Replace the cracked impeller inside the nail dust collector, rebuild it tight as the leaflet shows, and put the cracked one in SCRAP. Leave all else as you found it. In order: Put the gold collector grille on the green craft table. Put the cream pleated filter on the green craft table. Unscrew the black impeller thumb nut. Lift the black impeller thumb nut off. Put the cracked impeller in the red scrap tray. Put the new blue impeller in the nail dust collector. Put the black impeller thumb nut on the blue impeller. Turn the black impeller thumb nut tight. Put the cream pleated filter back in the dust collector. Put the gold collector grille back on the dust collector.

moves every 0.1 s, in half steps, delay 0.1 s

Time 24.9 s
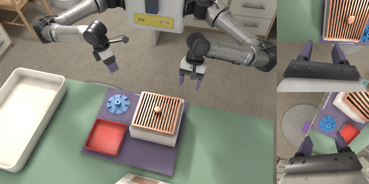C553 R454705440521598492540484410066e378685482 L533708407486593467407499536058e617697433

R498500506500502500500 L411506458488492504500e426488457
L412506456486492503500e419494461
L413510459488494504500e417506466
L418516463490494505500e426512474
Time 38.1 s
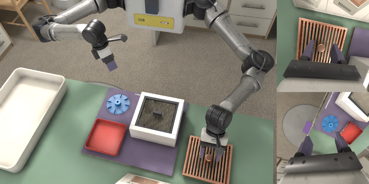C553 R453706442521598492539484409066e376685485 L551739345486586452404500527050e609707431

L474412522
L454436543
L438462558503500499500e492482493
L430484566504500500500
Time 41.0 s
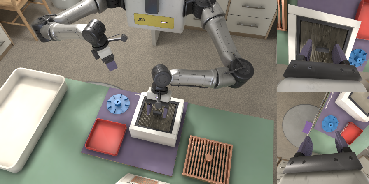C553 R453706442521598492539484409066e376685485 L502735392487590458404500528058e587708422

hold
L500500500498500499460
L500500500498500499460
L500500500500500500460
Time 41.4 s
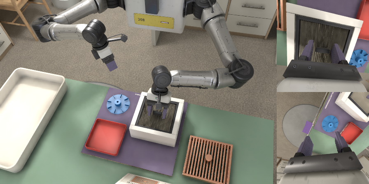C553 R453706442521598492539484409066e376685485 L502736392487589457404500528049e587709422

L500500500502500501460
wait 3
L500500500500500500500
hold
hold
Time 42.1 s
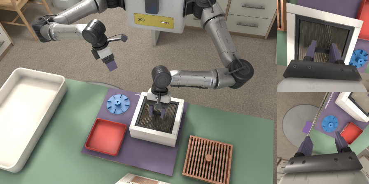C553 R453706442521598492539484409066e376685485 L502735392488589457404500528039e587709422

L500484500
L500468500
L503454499
L511452498
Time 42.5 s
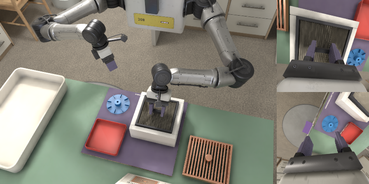C553 R453706442521598492539484409066e376685485 L502731392487589457404500528039e587707421

L546468498
L580486498
L599496497
L602500496
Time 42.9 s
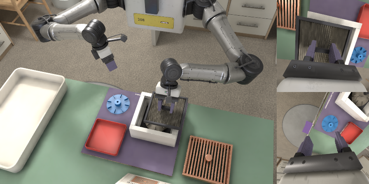C553 R453706442521598492539484409066e376685485 L514725391487589457404500528039e595703423

L598500496e592482545
L598502496
L598500494
L598500496
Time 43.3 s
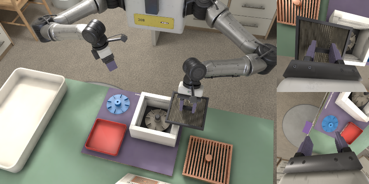C553 R453706442521597492539484409066e376685485 L536725390487589457404500528039e616700433

L598502496
L596508496
L584532498
L567556498
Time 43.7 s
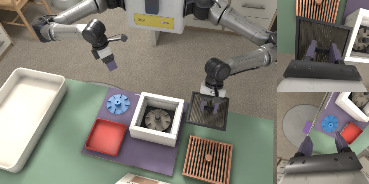C553 R453706442521597492539484409066e376685485 L557727389487589457404500528039e632697447

L537578499
L513588500
L503574499
L500550500
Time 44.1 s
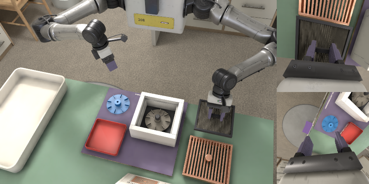C553 R453706442521598492539484409066e376685485 L564744389487590457404500528039e638699455

L500526500
L500508500498502499500
hold
hold
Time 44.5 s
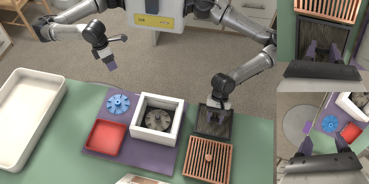C553 R453706442521598492539484409066e376685485 L564749389487589456404500529039e637702455

L500514500
L500530500
L500530500e500502500
L499520502502500501519
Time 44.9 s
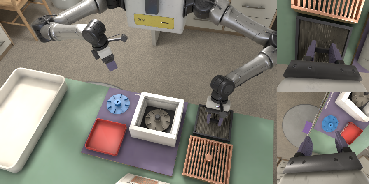C553 R453706442521598492539484409066e376685485 L564753389487589457404500529039e637703455

L500508500
hold
hold
hold
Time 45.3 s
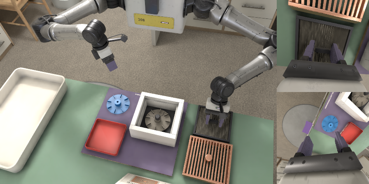C553 R453706442521598492539484409066e376685485 L564755389487589457404500529051e637702455

L500500500
hold
hold
L500472500
L500440500
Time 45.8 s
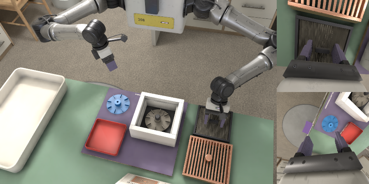C553 R453706442521598492539484409066e376685485 L564755389487589457404500529058e637703455

L498414499
L492402499501504498489
L471408502504514495500
L447428504507524492500
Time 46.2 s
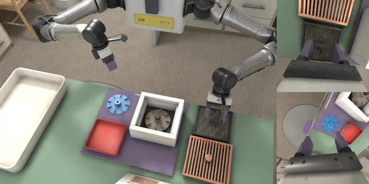C553 R453706442521598492539484409066e376685485 L563738389487590457405500530058e637698454

L432456504511530489500
L428480503511532489500
L428496505511532489500e442500444
L429500507511532487500e443502448
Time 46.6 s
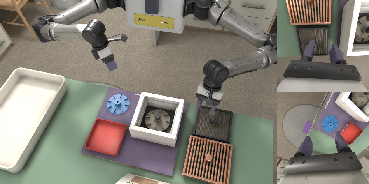C553 R453706442521598492539484409066e376685485 L550727390486593467413504550047e628698443

L429500507513534488500e439506451
L430502505512534490500e434506454
L430502505511534489500e433500456
L430500505511532489500
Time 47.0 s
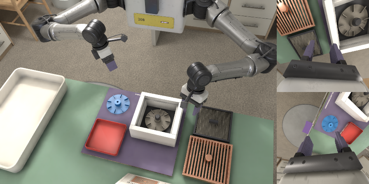C553 R453706442521598492539484409066e376685485 L534727392487597479429506570047e614699432

L430500505511532489500
L430500505511534489500
L430500505511534489500
L430502505511532489500
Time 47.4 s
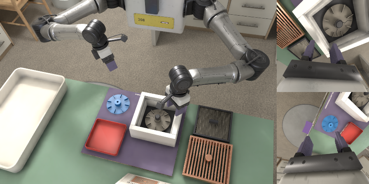C553 R453706442521598492539484409066e376685485 L519727393492599490450505586047e598698423

L432506504511532489500
L440512505511528489500
L463522503507518494500
L487528501
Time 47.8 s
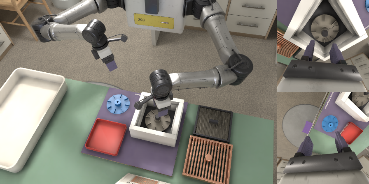C553 R453706442521598492539484409066e376685485 L504728394499600500472500596047e581698418

L502522501
hold
hold
L498500499
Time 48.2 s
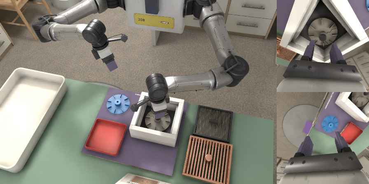C553 R453706442521598492539484409066e376685485 L503733394500600500475500597047e579699418

hold
hold
hold
L501508498500508500492
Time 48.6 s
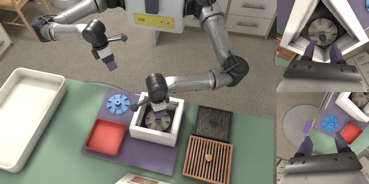C553 R453706442521598492539484409066e376685485 L502733394500600500475500597047e579700418

L500518500500518500500
L500528500500526500500
L500532500498530499500
L500532500498526499500
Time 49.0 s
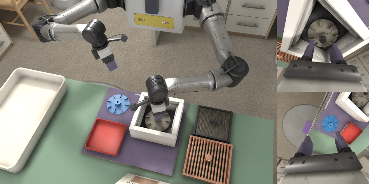C553 R453706442521598492539484409066e376685485 L502736394500600500487500599047e580701418

L500530500500520500500
L500530500500512500500
L500530500500512500500
L500520500500542500500
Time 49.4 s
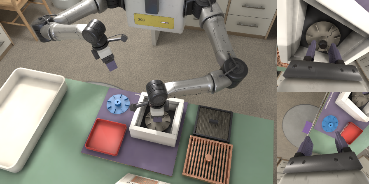C553 R453706442521598492539484409066e376685485 L502743394500600500503500600039e580704419

L500506500500580500500
L500498500500596500500
L500498500500598500500
L500500500500600500500
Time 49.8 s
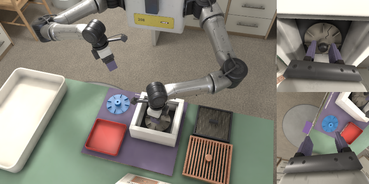C553 R453706442521598492539484409066e376685485 L502745394500600500551500586039e580703419

L500500500500600500500
L500500500500600500500
L500500500500592500500
L500500500500556500500
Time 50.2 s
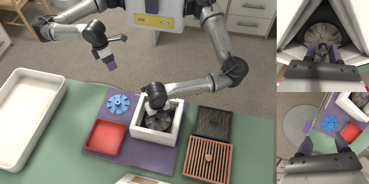C553 R453706442521598492539484409066e376685485 L502746394500600500596500527039e580701418

L500500500500520500500
hold
L500498500500500500461
hold
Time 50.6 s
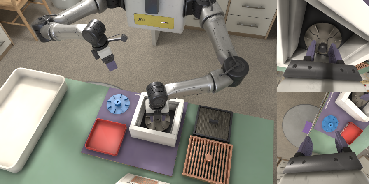C553 R453706442521598492539484409066e376685485 L502746394500600500600500501039e580701418

hold
hold
hold
hold
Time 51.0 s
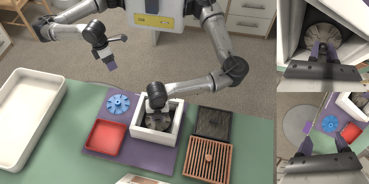C553 R453706442521598492539484409066e376685485 L502745394500600500600500501024e580701418

hold
hold
L500500500500490500500
L500500500500478500500
L500500500500470500500
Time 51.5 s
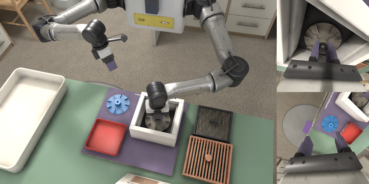C553 R453706442521598492539484409066e376685485 L502745394500600500600500504023e580701418

L500500500500464500500
L500500500500458500500
L500502500500456500500
L500502500500472500500
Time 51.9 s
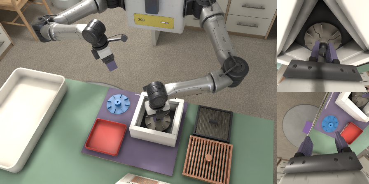C553 R453706442521598492539484409066e376685485 L502745394500600500595500530023e580701418

L500502500500490500500
hold
hold
L500502500500458500500
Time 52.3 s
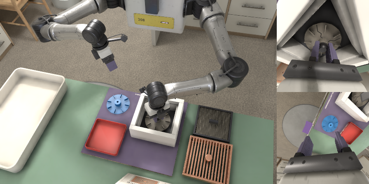C553 R453706442521598492539484409066e376685485 L502745394500600500591500542023e580702418

L500502500500416500500
L500502500500402500500
L500502500500400500500
L500502500502398501500
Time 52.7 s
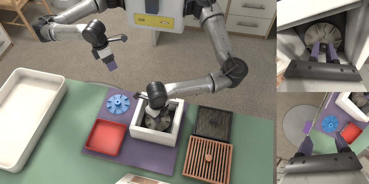C553 R453706442521598492539484409066e376685485 L502745394500600499559500581023e580703419

L500502500502400501500
L501502498500400500500
L501502498500398500500
L501502498500398500500
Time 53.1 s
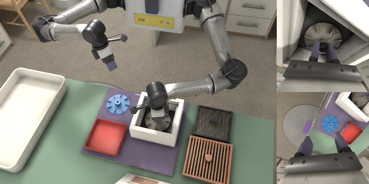C553 R453706442521598492539484409066e376685485 L502745394500600500487500599023e580706419

L501502498500400500500
L501502498500400500500
L501502498500400500500
L501502498500400500500
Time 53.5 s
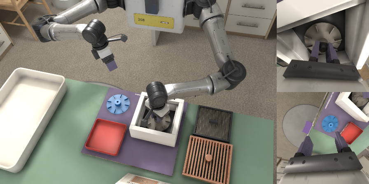C553 R453706442521598492539484409066e376685485 L502745394500600500422500562023e579708420

L501502498500398500500
L501502498500398500500
L501502498500398500500
L501502498500400500500
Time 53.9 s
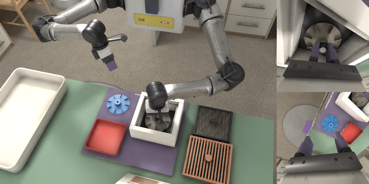C553 R453706442521598492539484409066e376685485 L502745394500600500400500490023e579711420

L501502498500400500500e502500501
L501502498500398500500e505488498
L501502498500400500500
L501502498500400500500
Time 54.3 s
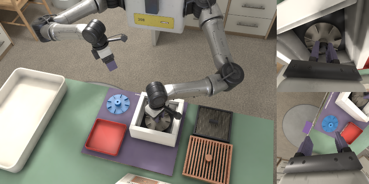C553 R453706442521598492539484409066e376685485 L502745394500600500435500424023e578712421

L501502498500406500510
L501502498500442500500
L501502498500480500500
hold
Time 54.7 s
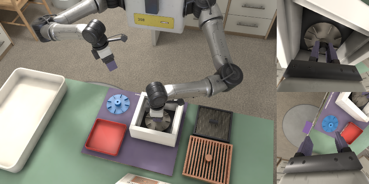C553 R453706442521598492539484409066e376685485 L502745394500600500492500400023e578714421

hold
L500500500
L499500502499508502500
L500500500499546502500
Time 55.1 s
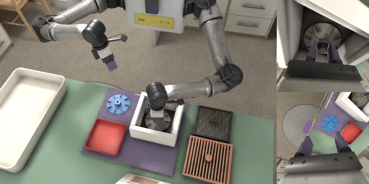C553 R453706442521598492539484409066e376685485 L502746394500600500494500400033e578714421

L500500500498588499500
L500498500498606499500
L500500500500610500500
L500500500500610500500
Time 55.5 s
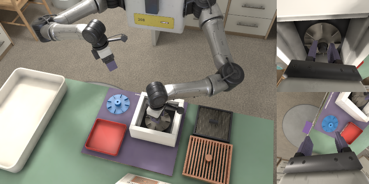C553 R453706442521598492539484409066e376685485 L502746394500600500442500418033e579712421

L500500500500610500500
L500500500500610500500
L500500500500610500500
L500500500500610500500
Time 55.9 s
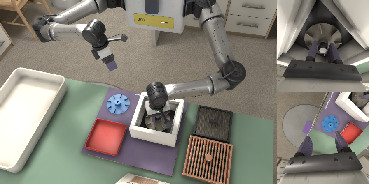C553 R453706442521598492539484409066e376685485 L502746394500600500401500489033e579708420

L500498500500608500500
L500498500500608500500
L500500500500610500500
L500500500500610500500
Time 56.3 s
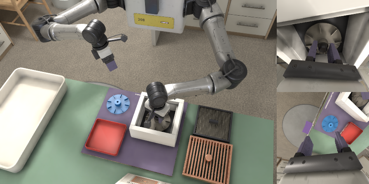C553 R453706442521598492539484409066e376685485 L502745394500600500425500566033e580705419

L500500500500610500500
L500500500500608500500
L500500500500608500500
L500500500500610500500
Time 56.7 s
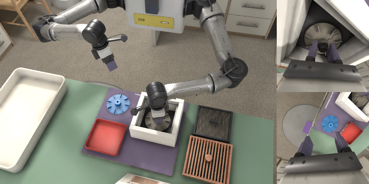C553 R453706442521598492539484409066e376685485 L502745394500600500499500600033e580703419

L501500498500610500500
L500500500500610500500
L500500500500608500500
L500500500500608500500
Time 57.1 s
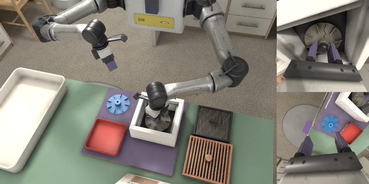C553 R453706442521598492539484409066e376685485 L502745394500600500574500567033e580701418

L500500500500610500500
L500500500500610500500
L500500500500610500500
L500500500500610500500
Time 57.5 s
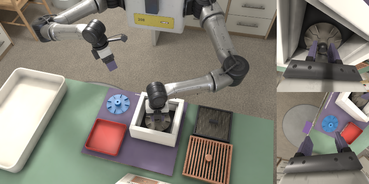C553 R453706442521598492539484409066e376685485 L502745394500600500600500491033e580699418

L500500500500602500500
L500500500500562500500
L500500500500522500500
hold
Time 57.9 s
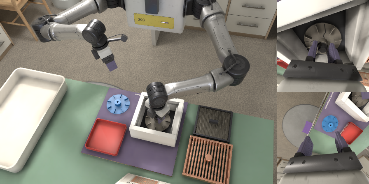C553 R453706442521598492539484409066e376685485 L502746394500600500571500430033e580698418

L500500500500500500468
hold
hold
hold
hold
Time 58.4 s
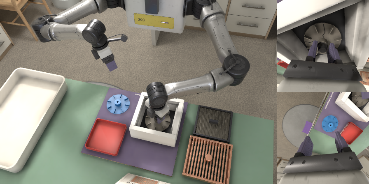C553 R453706442521598492539484409066e376685485 L502746394500600500570500428028e581698418

hold
hold
hold
L501500498500452500500
L501500498500406500500
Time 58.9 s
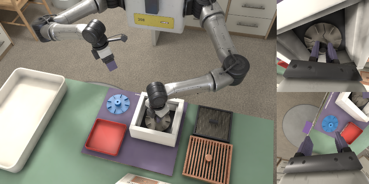C553 R453706442521598492539484409066e376685485 L502746394500600500570500428023e580698418

L500500500500392500500
L500500500500390500500
L500500500500390500500
L500500500500392500500
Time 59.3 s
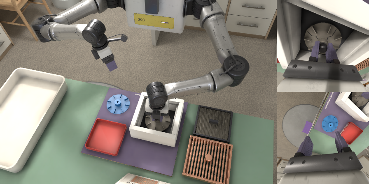C553 R453706442521598492539484409066e376685485 L502745394500600500600500497023e580699418

L500500500500390500500e500502500
L500500500500390500500
L500500500500390500500
L500500500500390500500
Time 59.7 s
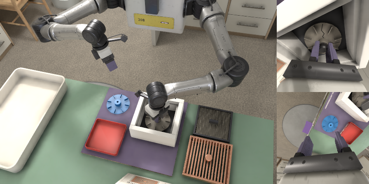C553 R453706442521598492539484409066e376685485 L502745394500600500569500572023e580701418

L500500500500390500500
L500500500500392500500
L500500500500392500500
L500500500500390500500
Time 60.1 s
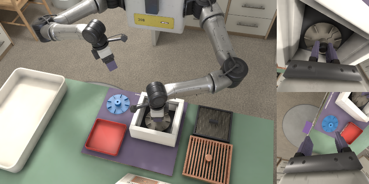C553 R453706442521598492539484409066e376685485 L502745394500600500493500600023e580703419

L501500498499390502500
L501500498499390502500
L501500498500390500500
L501500498500390500500
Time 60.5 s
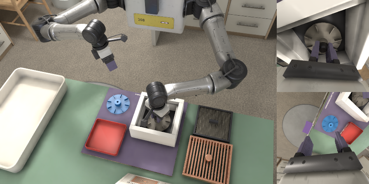C553 R453706442521598492539484409066e376685485 L502745394500600500421500561023e580705419

L501500498500390500500
L501500498500390500500
L501500498500390500500
L501500498500390500500
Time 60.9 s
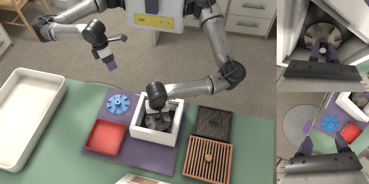C553 R453706442521598492539484409066e376685485 L502745394500600500402500482023e579708420

L501502498500392500500
L501502498500392500500
L501502498500390500500
L501502498500398500510
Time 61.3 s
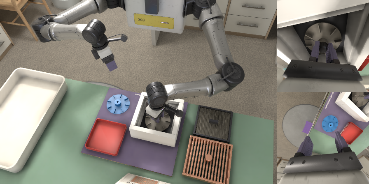C553 R453706442521598492539484409066e376685485 L502745394500600500447500415023e578712421

L501502498500436500500
hold
hold
hold
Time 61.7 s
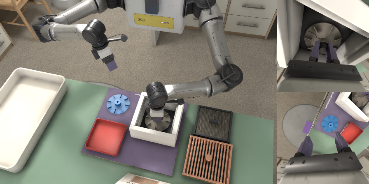C553 R453706442521598492539484409066e376685485 L502745394500600500494500400026e578714421

hold
L499500502500508500500
L499498502500546500500
L500498500500588500500
